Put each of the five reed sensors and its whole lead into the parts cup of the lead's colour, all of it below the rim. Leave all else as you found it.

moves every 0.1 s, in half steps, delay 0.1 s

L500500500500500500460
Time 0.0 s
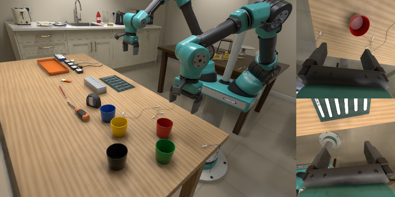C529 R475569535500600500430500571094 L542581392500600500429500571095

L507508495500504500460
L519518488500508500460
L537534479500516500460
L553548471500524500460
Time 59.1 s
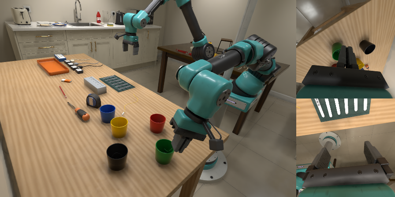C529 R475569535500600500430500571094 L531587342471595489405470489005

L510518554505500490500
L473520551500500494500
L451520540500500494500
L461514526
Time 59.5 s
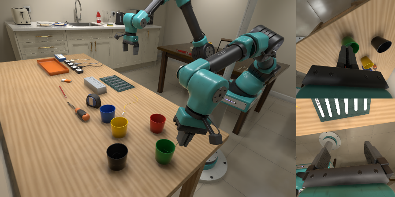C529 R475569535500600500430500571094 L534591352480598494403479488005

hold
hold
hold
hold
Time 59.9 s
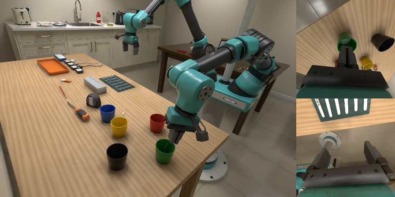C529 R475569535500600500430500571094 L529592356481598494403481488005

L491514505
L483532511
L481546512
L484550508
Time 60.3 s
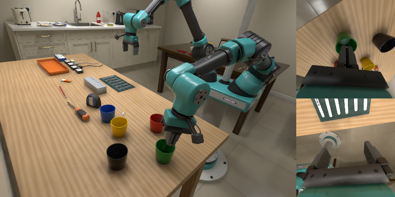C529 R475569535500600500430500571094 L526597357482598494403481488005

L489554504
L494552500
L497546499
L497538499500500500510
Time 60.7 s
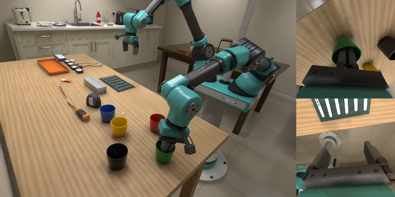C529 R475569535500600500430500571094 L524608358481598494403481488005

L499522498500500500508
L500508500
hold
hold
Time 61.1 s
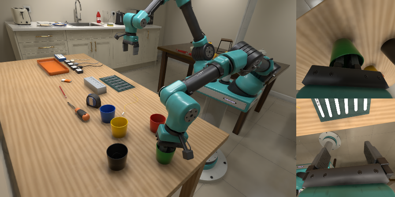C529 R475569535500600500430500571094 L524612358481598494403481488013

hold
hold
R501506480500498500460 L502478499
R501514457500494500460 L503454501
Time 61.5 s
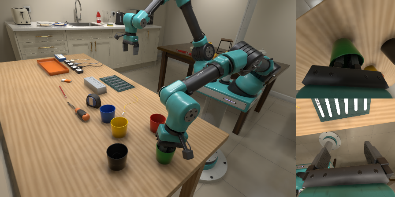C529 R475569534500600500430500571093 L524612358482598494403481488013

R501524431500490500460 L504424500
R503530413500486500460 L510410503502502499511
R504532400500484500460 L530410510509510496500
R502534399500486500461 L552428519516520492500
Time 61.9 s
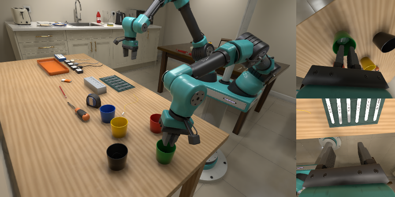C529 R476575518500600500424500565058 L526595358482598495402481489018

R502534399500486500500 L567446519521526492500
R504534400500484500500 L573460521525528493500
R504534398498484501500 L575466523526528494500
R502534400498486501500 L573468523526528494500
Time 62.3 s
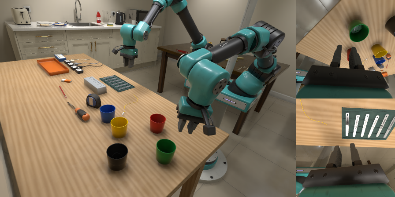C529 R476582496500600501417500556023 L541584363488598514401487506024

R502534400500486500500 L575468523526528494500
R504534398500484500500 L573468523526528496500
R504534400498484501500 L571466524527526498500
R504536398498484501500 L571468522528524500500
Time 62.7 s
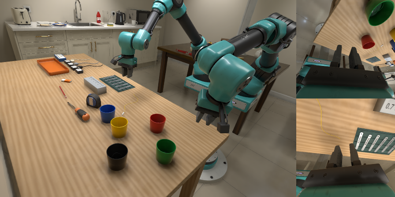C529 R477590474500600500411500546023 L556577368495594533404487524024

R502534399500486500500 L558474518523520500500
R502534399500486500500 L541484512517514500500
R502534399498486501500 L519492505509508501500
R502534400498484501500
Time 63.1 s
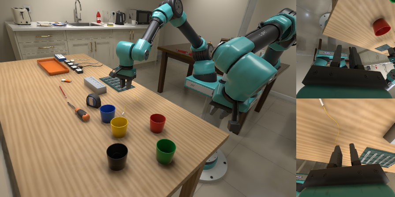C529 R478597451500600500407500536023 L567572371499588547407482533024

R502534400500484500500
R503532407500486500500
R501526425498490501500
R501518446498492501500
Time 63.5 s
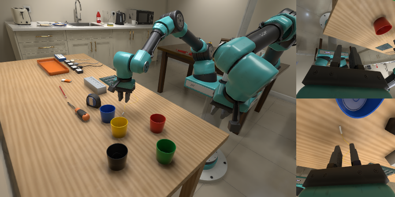C529 R478604431500600500403500525023 L567572371500588547408482534024

R501508474
hold
R500500500
hold
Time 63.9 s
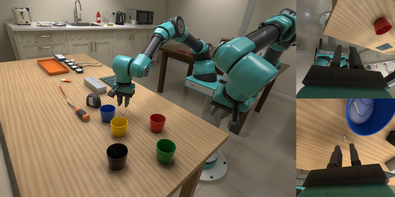C529 R478606426500600500403500523023 L567572371500588547408482534024

hold
hold
hold
hold
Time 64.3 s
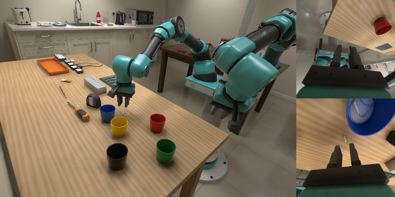C529 R478606426500600500403500523023 L567572371500588547408482534024

hold
hold
hold
hold
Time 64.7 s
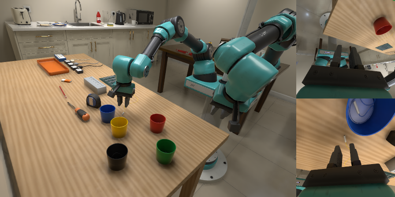C529 R478606426500600500403500523023 L567572371500588547408482534024

hold
hold
hold
hold
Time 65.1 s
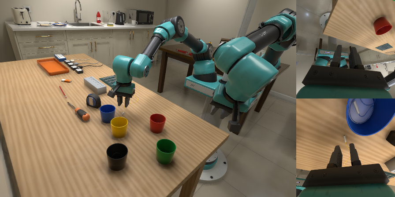C529 R478606426500600500403500523023 L567572371500588547408482534024

hold
hold
hold
hold
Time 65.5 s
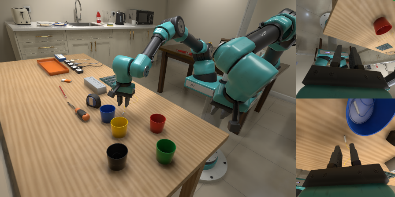C529 R478606426500600500403500523023 L567572371500588547408482534024

hold
hold
hold
hold
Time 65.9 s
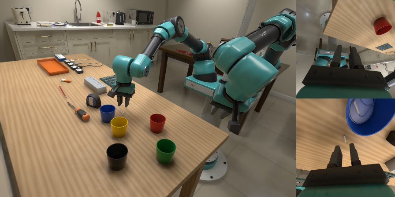C529 R478606426500600500403500523023 L567572371500588547408482534024

hold
hold
hold
hold
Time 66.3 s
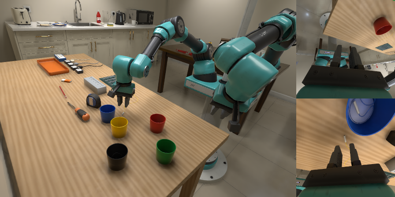C529 R478606426500600500403500523023 L567572371500588547408482534024

hold
hold
hold
hold
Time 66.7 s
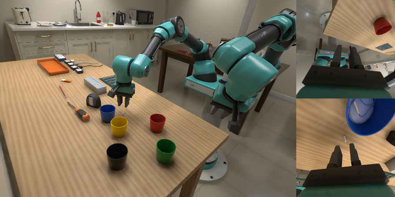C529 R478606426500600500403500523023 L567572371500588547408482534024

hold
hold
hold
hold
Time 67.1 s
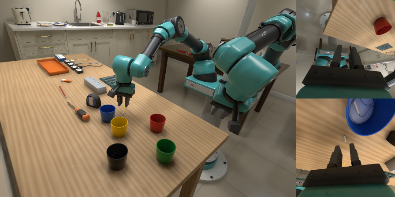C529 R478606426500600500403500523023 L567572371500588547408482534024

hold
hold
hold
hold
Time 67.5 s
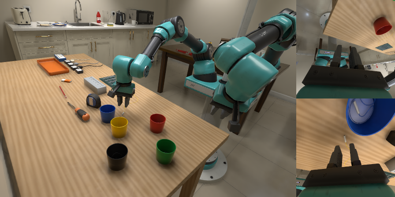C529 R478606426500600500403500523023 L567572371500588547408482534024

hold
hold
hold
R500516500500502500500
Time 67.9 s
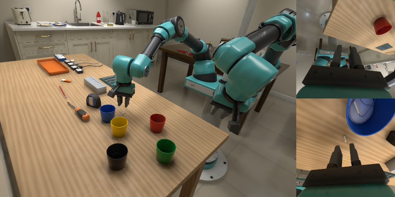C529 R478606426500600500403500523023 L567572371500588547408482534024

R500534500500504500500
R502546499500504500500
R502546499500504500500
R500542500
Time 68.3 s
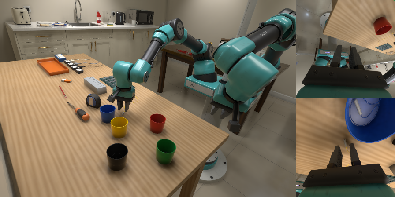C529 R479613426500600500403500525023 L567572371500588547408482534024

R501530502500502500500
R500514500
hold
hold
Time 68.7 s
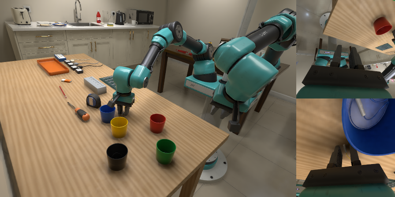C529 R479618426500600500404500527023 L567572372500588547408482534024

R502500499500500500493
R502500499500500500476
hold
hold
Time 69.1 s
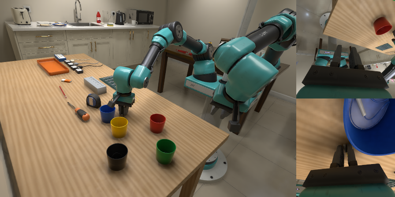C529 R479618426500600500404500527008 L567572371500588547408482534024

hold
hold
hold
R500470500
R500438500500498500500
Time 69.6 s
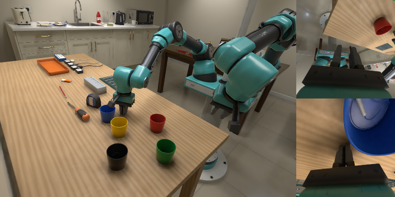C529 R479618426500600500404500527004 L567572371500588547408482534024

R500408500498494505500 L503500501
R503398501497488510500
R504386500493480516500
R506390500492476518500
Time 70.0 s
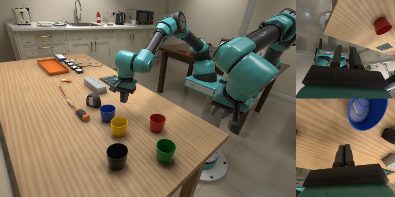C529 R479597426495600498402495520004 L568572372500588547408482534024

R507386502492474523500
R508386503492472524500
R507396508494472524500
R509410512496474523500
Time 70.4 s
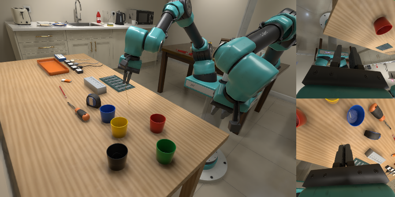C529 R481573426479597489402479501004 L568572372500588547408482534024

R509430514497476525500
R511448511497474525500
R510456498497474527500
R506450487499476526500
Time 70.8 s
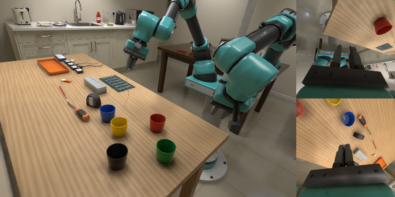C529 R483558429464592481409461483004 L568572372500588547408482534024

R504432473499476526500
R504416460500476528500
R504434449503476529500
R500460440503478529500
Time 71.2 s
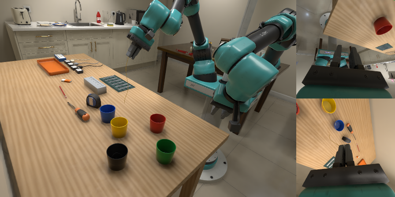C529 R484543422450583474424444467004 L568572372500588547408482534024

R501482429503478529500
R501492420503478529500
R501498414505480530500
R500500416505482530500
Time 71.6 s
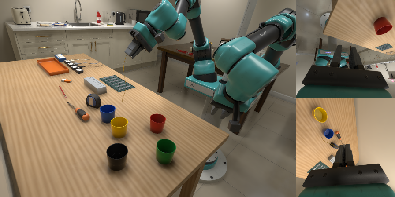C529 R484539406438572467444431454004 L568572372500588547408482534024

R498500423503486525500
R498500434503490518500
R498500445502494510500
R497500454
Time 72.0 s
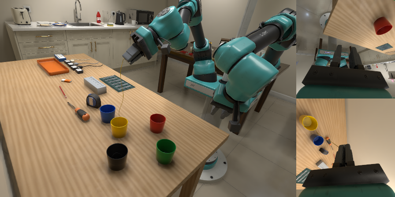C529 R484539390431562463461425447004 L568572372500588547408482534024

R498500467
R500500477
R499498487
R500502496
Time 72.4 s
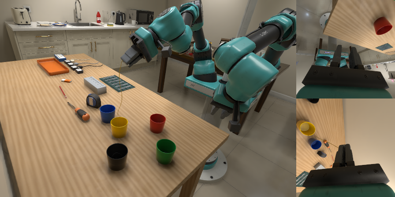C529 R484538384431562463461424447004 L568572372500588547408482534024

hold
hold
hold
hold
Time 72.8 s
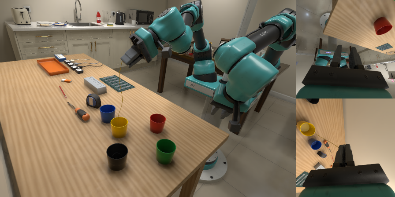C529 R484539383431562463461424447004 L568572372500588547408482534024

hold
hold
hold
hold
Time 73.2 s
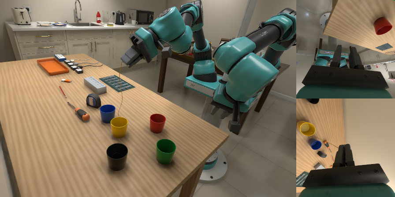C529 R484539383431562463461424447004 L568572372500588547408482534024

hold
hold
hold
hold
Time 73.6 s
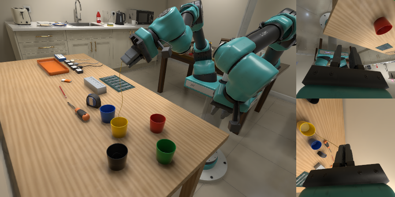C529 R484539383431562463461424447004 L568572372500588547408482534024

hold
hold
hold
hold
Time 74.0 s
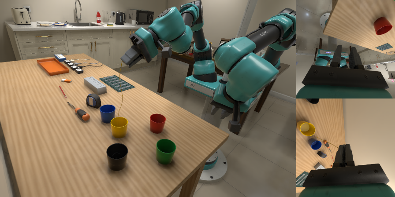C529 R484539383431562463461424447004 L568572372500588547408482534024

hold
hold
hold
hold
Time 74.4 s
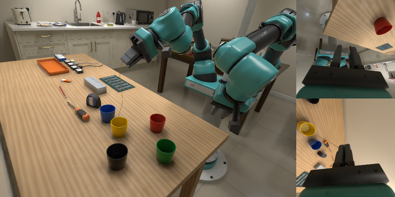C529 R484539383431562463461424447004 L568572372500588547408482534024

hold
hold
hold
hold
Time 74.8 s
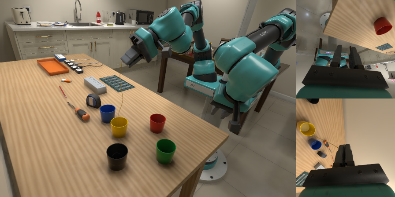C529 R484539383431562463461424447004 L568572372500588547408482534024

R506536493502498493500
R513574489502498484500
R511594500503498480500
R506594517505496479500
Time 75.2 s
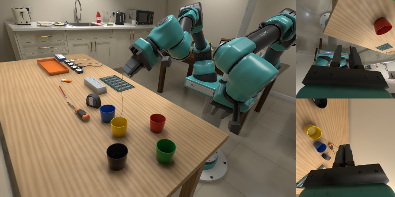C529 R485549382436567463456428446004 L568572372500588547408482534024

R495598519505496479500
R488592507505496479500
R478580483504498481500
R480566458502498484500
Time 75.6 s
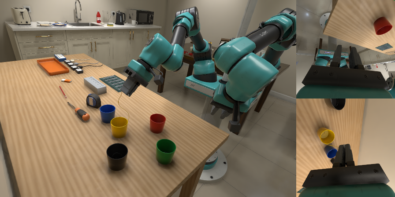C529 R484569384448577463447438442004 L568572372500588547408482534024

R490558446495498491500
R502554444487496499500
R520546458489496500500
R536534477500498494500
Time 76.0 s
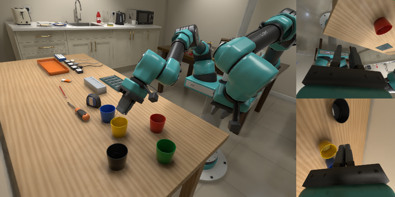C529 R483582373454578459445438444004 L567572372500588547408482534024

R547522505509500490500
R551518532515500488500
R546510553517500487500
R537512563516502485500
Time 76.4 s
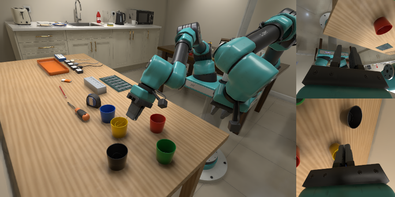C529 R493587376460584464441446440004 L568572372500588547408482534024

R514514563514502486500
R485518557512500487500
R453520535504500494500
R434520506492500501500
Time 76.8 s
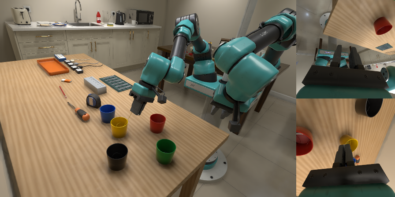C529 R493590388467590472436457436004 L568572372500588547408482534024

R447516495489500504500
R477506496
hold
hold
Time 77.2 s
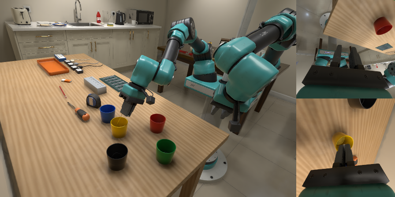C529 R484593388466588467437452438004 L568572372500588547408482534024

R489514498498498501500
R475532497496498501500
R472546494496500501500
R479548491497500503500
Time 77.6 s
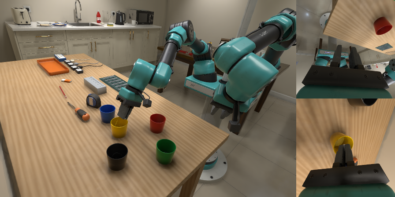C529 R481598387466587465438451439004 L567572372500588547408482534024

R484548491
R488540492500500500510
R496522495500500500508
hold
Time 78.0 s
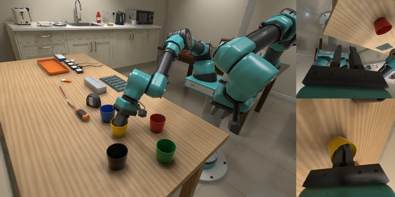C529 R478607385465587465438450439004 L568572372500588547408482534024

hold
hold
hold
hold
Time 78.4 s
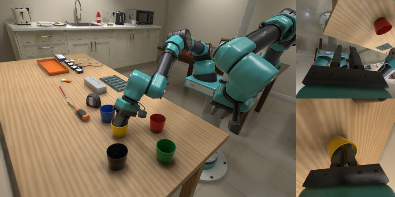C529 R478607386465587465439450439012 L568572372500588547408482534024

hold
hold
R503478501
R504452505498500501511
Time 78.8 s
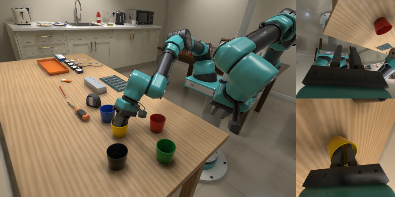C529 R478607386465587465439450439012 L568572372500588547408482534024

R507422506495500504500
R504406505492500507500
R497408497485500517500
R488426492479500523500
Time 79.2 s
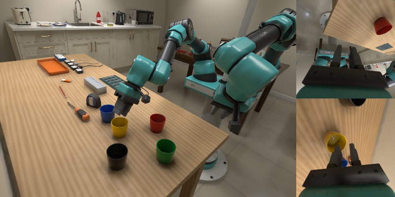C529 R479589386460583460441444442023 L568572372500588547408482534024

R490450491480500521500
R495468493483500513500
R498484494
hold
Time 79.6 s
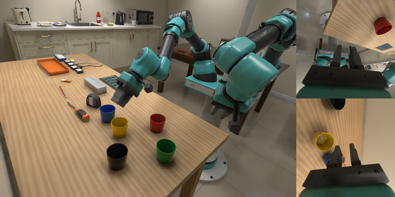C529 R477579385450571451449430450023 L568572372500588547408482534024

hold
hold
hold
hold
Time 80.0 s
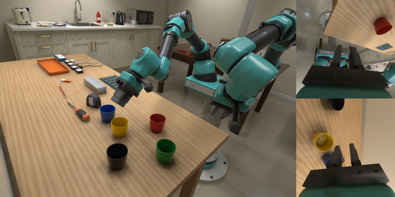C529 R477578384450571450449430450023 L568572372500588547408482534024

hold
hold
hold
hold
